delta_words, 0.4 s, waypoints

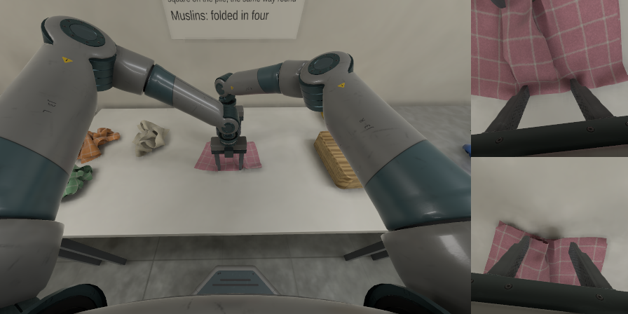R -32 531 579, 0 100 -2, 100 0 3, 78. L -25 561 431, -1 100 6, 100 0 3, 81. Base. Head 0 49. Camera 575, 0 75 66, 100 0 0

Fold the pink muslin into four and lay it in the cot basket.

R up 3 open 18 L down 2 near 1 tipright 1 open 20 B500500500 E500499
